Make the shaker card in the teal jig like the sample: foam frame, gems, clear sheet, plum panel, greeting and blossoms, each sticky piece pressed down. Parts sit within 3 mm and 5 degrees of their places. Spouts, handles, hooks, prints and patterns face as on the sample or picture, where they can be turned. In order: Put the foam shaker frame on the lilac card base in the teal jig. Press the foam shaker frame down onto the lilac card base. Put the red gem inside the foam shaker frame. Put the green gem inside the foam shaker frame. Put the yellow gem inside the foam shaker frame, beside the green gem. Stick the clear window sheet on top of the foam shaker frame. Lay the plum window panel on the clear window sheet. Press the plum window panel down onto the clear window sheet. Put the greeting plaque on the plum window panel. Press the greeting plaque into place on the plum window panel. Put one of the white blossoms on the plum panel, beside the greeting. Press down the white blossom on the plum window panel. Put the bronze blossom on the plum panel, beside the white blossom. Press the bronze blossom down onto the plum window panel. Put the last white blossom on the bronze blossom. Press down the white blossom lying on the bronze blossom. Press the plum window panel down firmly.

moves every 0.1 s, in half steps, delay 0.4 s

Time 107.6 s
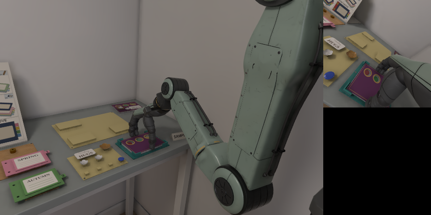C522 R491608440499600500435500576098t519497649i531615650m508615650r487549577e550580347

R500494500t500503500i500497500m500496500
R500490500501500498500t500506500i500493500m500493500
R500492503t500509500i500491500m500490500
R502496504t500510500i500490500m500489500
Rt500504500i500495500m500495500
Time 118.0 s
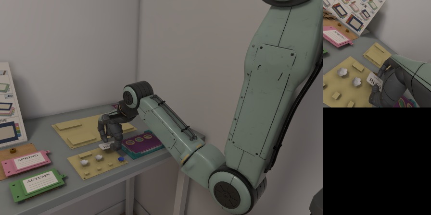C522 R468608426498600502435497576016t523532629i524579631m508554577r487551569e549580347

R585500538
R568502530
R548506521
R527514512
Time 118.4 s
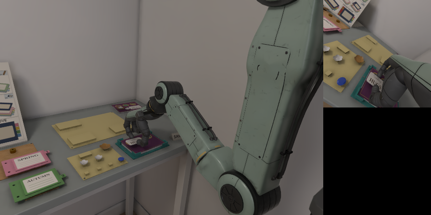C522 R490608436497600502435497576016t523532629i524579631m508554577r487551569e552580343

R511516506
hold
hold
hold
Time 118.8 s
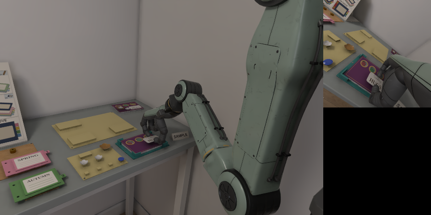C522 R501609441498600502435497576016t523532629i524579631m508554577r487551569e551580343

R500506500
R500512500500498500500
R500512500500496500500
R500506500
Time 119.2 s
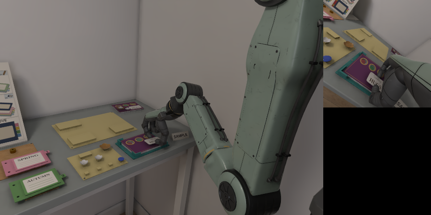C522 R502610442498600502435497576016t523532629i524579631m508554577r487551569e551580343

R502504501
Rt499502498i501495498m500500501
R500502500i500495498m500499502r500500501
hold
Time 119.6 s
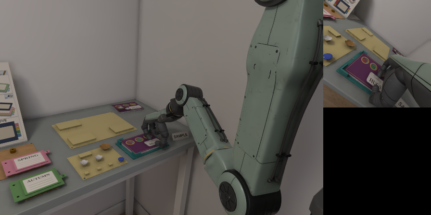C522 R502612442498600502434497575016t523532629i524579631m508554577r487551569e551580342

Rt499502499i500496499
Rt500501500i501499500m500501499
Rt500499500i501500500r500500499
Ri500501500
Rt500498500
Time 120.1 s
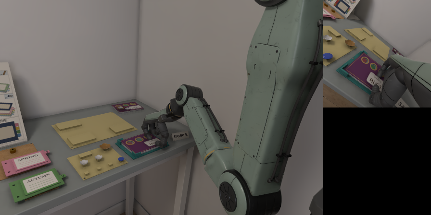C522 R502612442498600502434497575016t523532629i523580631m508553579r487551570e551580342

R500502500t500498500i500502500
Rt500496501i500505501
Rt500493501i499508500m500499503r500499503
Ri499508500m500499506r500499506
Rt499495500i498506500m500500507r500499507
Rm500500507r500499506
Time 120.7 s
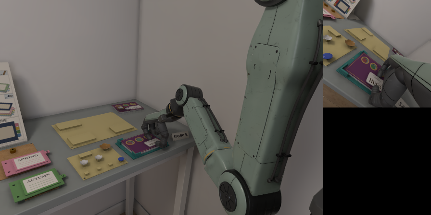C522 R502612442498600502434497575019t523530629i524581630m508554578r487551569e551580342

Rt499500500i499500500m500500506r500499505
Rt500505499i501496499m500499502r500499502
Rt500509498i501491498m500500497r500500497
Rt501512497i502488497m500500496
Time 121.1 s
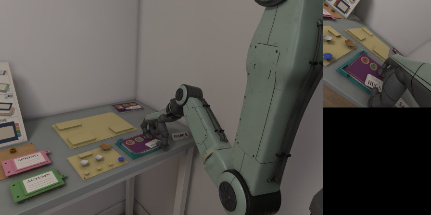C522 R502612442498600502434497575028t522524629i522588630m508553585r487549577e551580343

Ri501492498m500500496
Rt500504500i500497500m500500496r500500497
Rt500498501i500501501m500500496r500500497
Rt499496501i499503501m500500496r500500497
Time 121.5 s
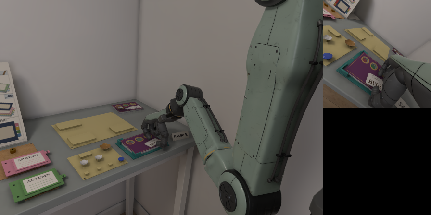C522 R502613442498600502434497575017t522531627i523581628m508553585r487549576e551580342

Rm500500501r500501500
Rt500496501i499504501m500500504r500500503
Rm500500506r500500504
Rm500500505r500500504
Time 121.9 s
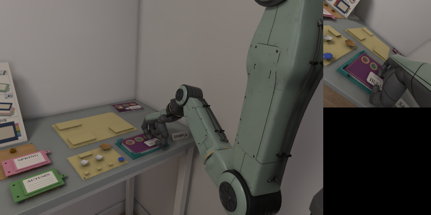C522 R502613442498600502434497575017t522531628i523581629m508553581r487549573e551580342

Rr500500503
Rm500500502
hold
hold
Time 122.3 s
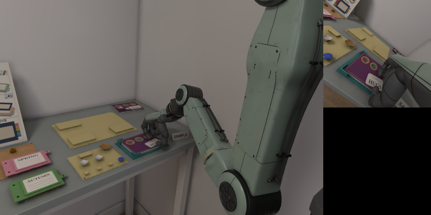C522 R502612442498600502434497575022t522528629i523584630m508552586r487549576e551580342

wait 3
R500500500
hold
R500498500
hold
Rm500500502r500500502
hold
hold
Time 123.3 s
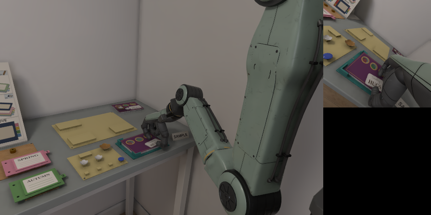C522 R502612442498600502434497575023t522527629i522585630m508552588r487549578e551580342

R500500497500494500500
R501500496500488500500
R501500496500488500500
R499500494500490500500
R498500496500492500500
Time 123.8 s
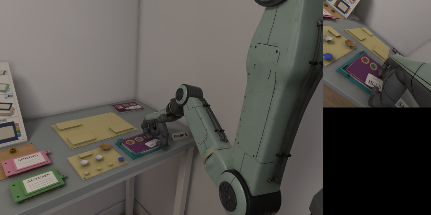C522 R502612441498600502432497573023t522527629i522585630m508552590r487549580e551580342

R500500497500494500500
hold
hold
Rt500502500i500499500
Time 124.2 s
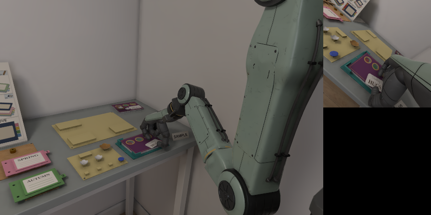C522 R502612440498600502426497568023t522527629i522585630m508552590r487549580e551580343

Rt500505500i501495500
hold
Ri501495500
Rt500502500i500495501
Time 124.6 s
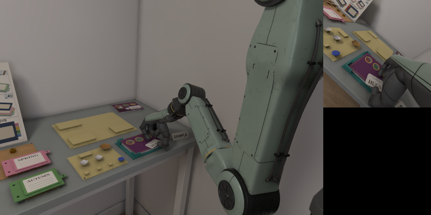C522 R502612440498600502426497567023t522527629i522585630m508552590r487549580e551580343

Rt500498500i500499500
Rt500500499i500498499m500500497r500500497
Rm500499496r500500496
Rt500503499i500497499
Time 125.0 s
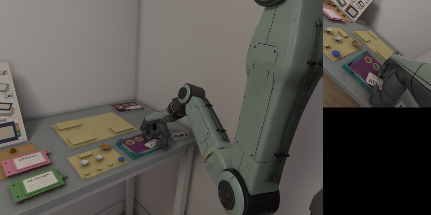C522 R502612440498600502426497567016t522531629i523580631m508552590r487549580e551580343

Rm500500496r500500497
Rr500500497
Ri500498500m500500497r500501497
Rt500501500i500498500m500501497
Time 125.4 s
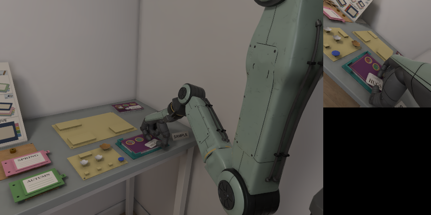C522 R502612440498600502426497567015t522531628i523579630m508552586r487549576e551580343

Rt500502500
R500500503500506500500i500498500r500500499
R499500504500512500500t500503499
R498498506500514500500
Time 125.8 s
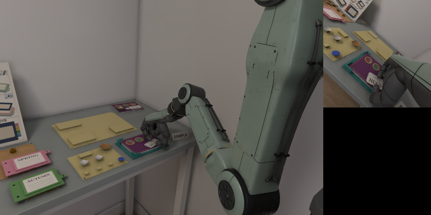C522 R502612440498600502426497567012t522533629i524576630m508552582r487550573e551580343

R499500504500514500500i500498500
R499500504500510500500t500502500
R500500503500506500500
R502500501500504500500i500499500
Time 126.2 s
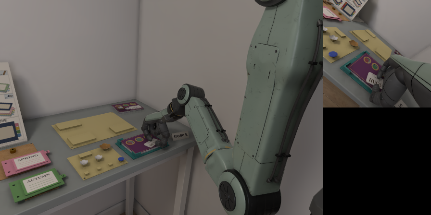C522 R502612441498600502431497572010t522535628i524574629m508553581r487550572e551580342

R500500500t500502499i500499500
hold
Ri500499500
Rt500502500
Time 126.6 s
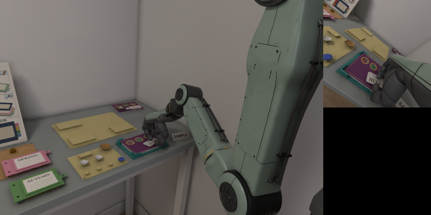C522 R502612441498600502435497576007t523536628i524573629m508553581r487550572e551580342

Ri500499500
hold
R503500500500506500500i500498500
R504500498500512500500t500502499
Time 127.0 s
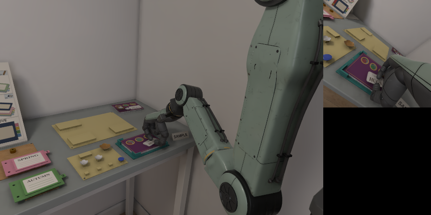C522 R502612441498600502435497576006t523537628i524572629m508553581r487550572e551580342

R504500498500516500500
R505500497500518500500
R505500497500518500500i500499501
R505502497500516500500
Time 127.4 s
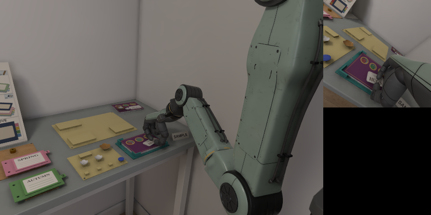C522 R502612441498600502438497579004t523539628i524570629m508553581r487550572e552580341

R504500498500512500500t500501500i500499500
R503500500500508500500t500502501i500498500
Rt500502500
R500500500
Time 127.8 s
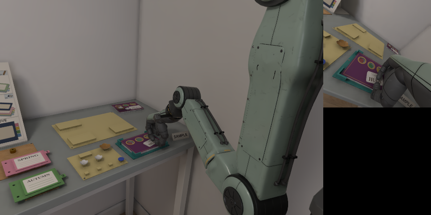C522 R503612441498600502449497586002t523540627i524569630m508553581r487550572e553579339

Rt500502500i500498500
hold
hold
Rt500501501i500499501m500499509r500499508
Rt499499501i499504501m500500505r500499507
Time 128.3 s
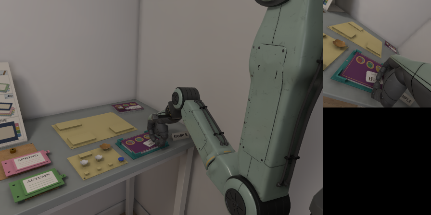C522 R504612441498600502453497588000t523543628i525566630m508553581r487550572e553579338

R500498500t500496501i499508501m500500503r500499506
R500496500t500492500i499513500m500500503
R499494502500498500500t500490500i498513500m500500503
R499496502500494500500t500489500i499511500
R496498502500486500500t500490500i499509500
R493498502500480500500t500492500
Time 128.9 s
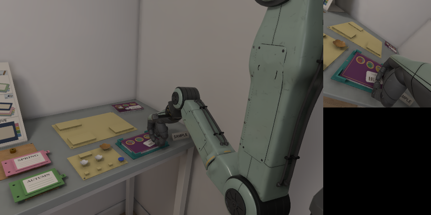C522 R504612441498600502452497588002t522541629i524571631m508553586r487548579e553579338

R492498504500474500500
R490500502498470499500t500498500
R490500502498472499500
R492500504500474500500
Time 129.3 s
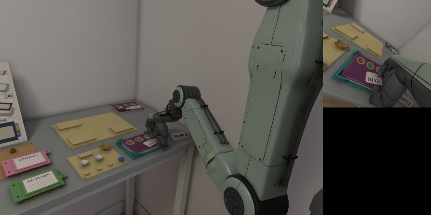C522 R503611441498600502446497584022t522528629i523585631m508553589r487548579e552579340

R493502502500478500500
R495502503499482502500
R497502500499490502500
R500502500500496500500
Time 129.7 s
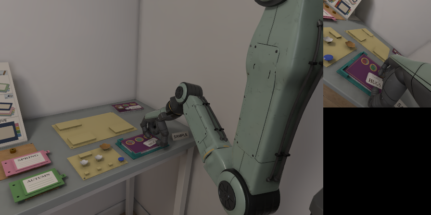C522 R501611442499600502429498571025t522525629i522587631m508553589r487548579e551580345

R500504500
R500506500
hold
R500504500
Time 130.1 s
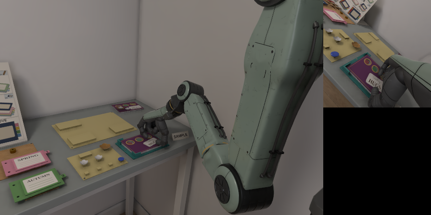C522 R500611442498600501422498562025t522525629i522587631m508553589r487548579e550580347

hold
hold
hold
Rt500503500i500497500
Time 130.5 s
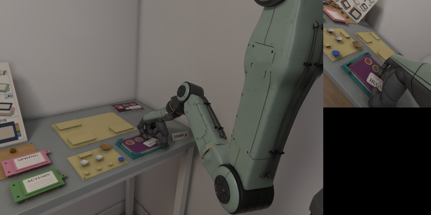C522 R500612442498600501422498562025t522525629i522587631m508553589r487548579e550580347

Rt500505500i500495500
hold
Rt500503500i501495500
Rt500502500i501495500
hold
Ri499500500
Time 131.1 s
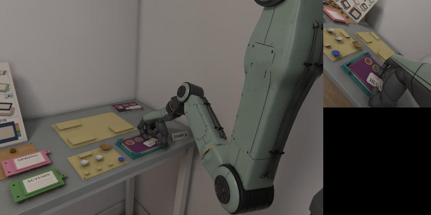C522 R500612442498600501422498562020t522529629i523584630m508553589r487548579e550580347

Rt500500499i500498499m500500499r500500499
Rt500501499m500500496r500500497
Rt500502499i501496499r500500496
Rm500500496
Rm500500496r500500496
Rm500500496
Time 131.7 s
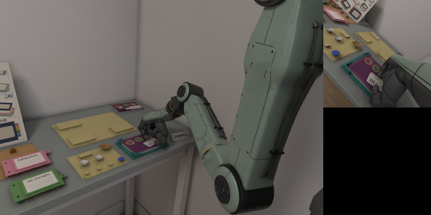C522 R500612442498600501422498562017t522531628i523580630m508553589r487548579e550580347

R500500500500502500500m500500496r500501497
R500500500500506500500
R501500498500508500500
R504500498500510500500r500501499
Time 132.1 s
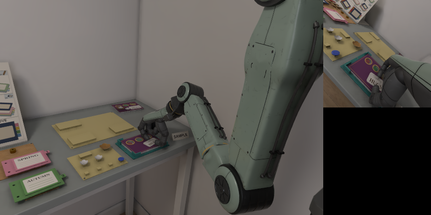C522 R500612442498600501422498562016t523531629i523580630m508553583r487548574e550580347

R506500499500514500500
R506500499500514500500
R506500499500512500500
R503500500500512500500
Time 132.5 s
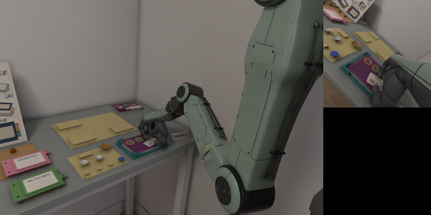C522 R500612442498600501425498566016t522531629i523580631m508553580r487549572e550580345

R501500498500510500500
R501500498500506500500
hold
hold
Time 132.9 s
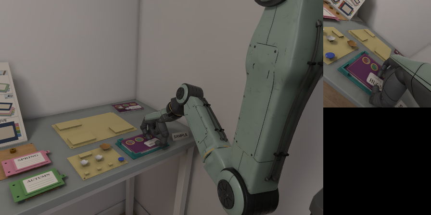C522 R501612442498600501432498573016t522531629i523580631m508553580r487550571e551580343

hold
hold
Ri500497499
Rt500501500i500499500
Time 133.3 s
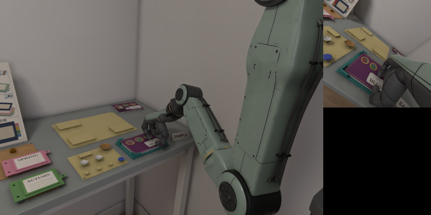C522 R502612442498600501435498576016t522531629i523580631m508553580r487550571e551580342

Rt500499500i500501500
R500500500500502500500
Rt500498500i500502500
Rt500498500i500502500
Rt500496500i499505500
hold
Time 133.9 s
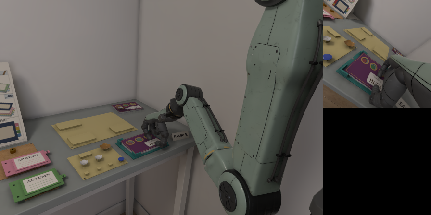C522 R502612442498600501435498576017t522531629i523581631m508553580r487550571e551580342

hold
Ri500501500
hold
hold
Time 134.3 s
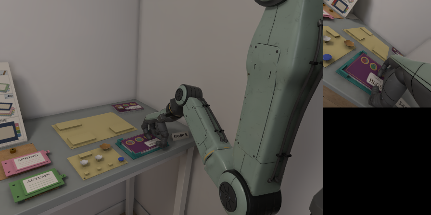C522 R502612442498600501435498576022t522528629i523584631m508553580r487550571e551580342

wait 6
R500492500
R500486500
R501488498m500500504r500499503
R505494494m500500507r500499506
R514502483m500500507r500499506
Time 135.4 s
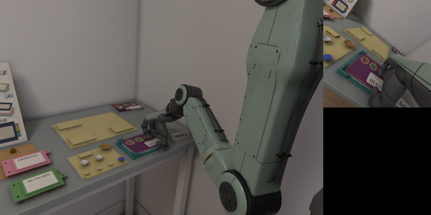C522 R502612441498600501435498576024t522526629i523586631m508553580r487550571e551580342

R520508472m500500505r500499505
R515508479
R506508492m500500502r500500502
R502510501
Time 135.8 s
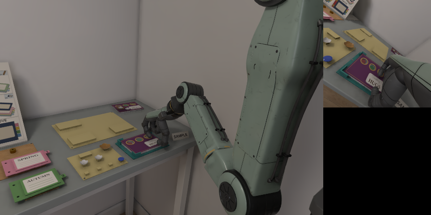C522 R503610440498600501435498576024t522526629i523586631m508553586r487549577e552580341

R499512502
R500510500
R501510498
Ri499502502
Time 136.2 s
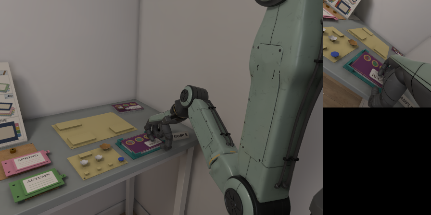C522 R505612437498600502435497576024t522526629i523585630m508553589r487548580e553579337

hold
hold
R498494496t500504500i500498502
R492480494t500505500i500497502
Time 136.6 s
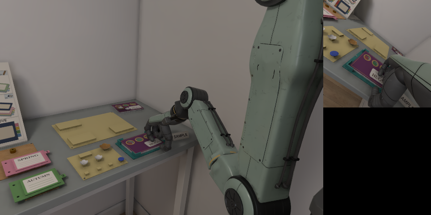C522 R505612437497600502435497576023t522526629i523585629m508553589r487548580e553579337

R473476486i501495500
R453478475498502499500t500503500i501496500
R443486466t500502500
R437494464500502500500t500502500
R428500459502504501500t500498499i500498499
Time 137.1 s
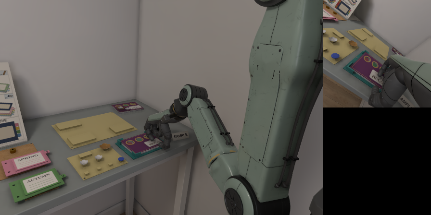C522 R502609436498600502435497576018t522530629i523582631m508553589r487548580e553579337

R419500454502504501500t500499500i500499500
R413500452i500499500
R413500452499502502500t500503499i500497499m500500499r500500499
R414500453499504502500t500502500i500501500m499500500r499500500
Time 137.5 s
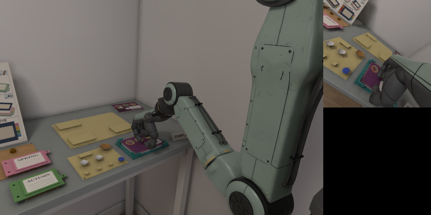C522 R488607428499600502437498578015t523532629i524579631m508553589r487548580e556579338

R417498456r499500500
R432498460499502502500m500500501r500500501
R446500469500502503500
R467506481
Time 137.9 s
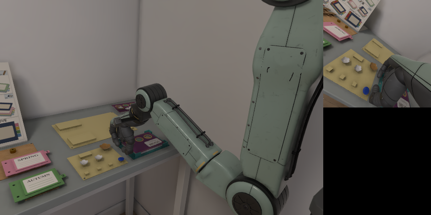C522 R469607417499600502439498580013t523533628i523577630m508553589r487548579e554580343

R484512492
R494510498
R500504500
hold
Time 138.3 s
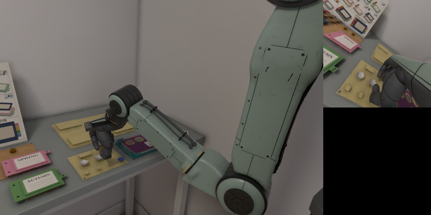C522 R457608410498600503441497580013t523533629i524579631m508553590r487548580e550580346

hold
R500508500
R501514498498502499500
R503514500
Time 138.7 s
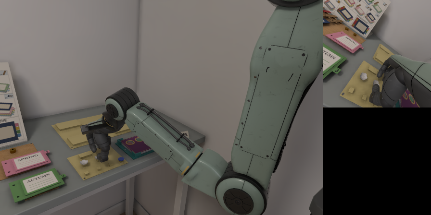C522 R456609409498600502440497580013t523533629i524579631m508553590r487548580e550580346

R500510500
R500506500
hold
hold
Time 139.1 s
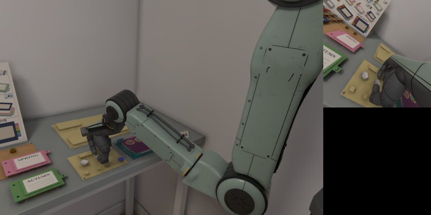C522 R456611409498600502441498581013t523533629i524579631m508553590r487548580e551580346

Rt500502500i500498500
Rt500505500i500495500
hold
Ri501495500
Ri501495500
Ri500498500
